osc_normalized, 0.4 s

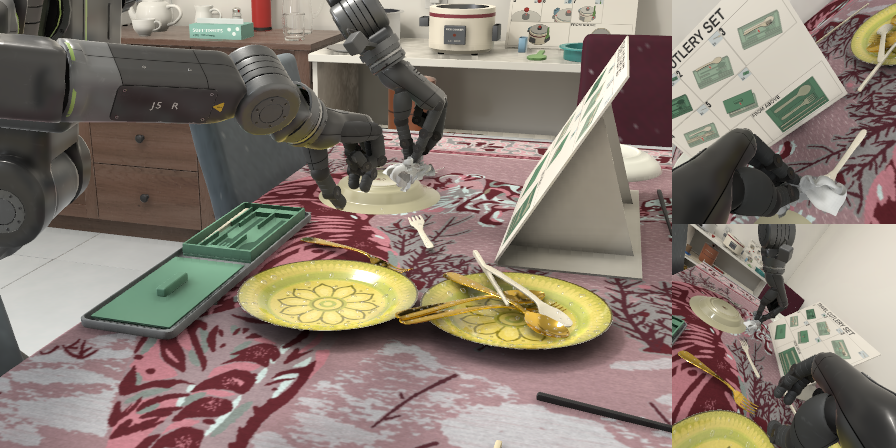R 460 -254 888, 21 27 -94, 58 74 34, 25, tips 15 27 124, 24 67 125, 6 67 125, -10 40 66, -22 39 60. L 558 36 862, -6 1 -100, -97 22 7, 0, tips 17 -38 126, 25 -49 125, 5 -46 125, -10 -43 56, -22 -42 51. Base. Camera 479 -1302 1197, -3 95 -32, 100 3 -1

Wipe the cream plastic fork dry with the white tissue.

[-0.001, 0.002, 0.001, 0.000, 0.000, 0.000, 0.48, 0.000, 0.000, 0.000, 0.000, 0.000, 0.000, 0.000, 0.000, 0.000, 0.000, 0.000, 0.000, 0.000, 0.000, 0.000, 0.004, 0.002, -0.055, 0.145, 0.022, 0.063, 1.00, 0.000, 0.000, 0.000, 0.000, 0.000, 0.000, 0.000, 0.000, 0.000, 0.000, 0.000, 0.000, 0.000, 0.000, 0.000, 0.000, 0.000, 0.000]
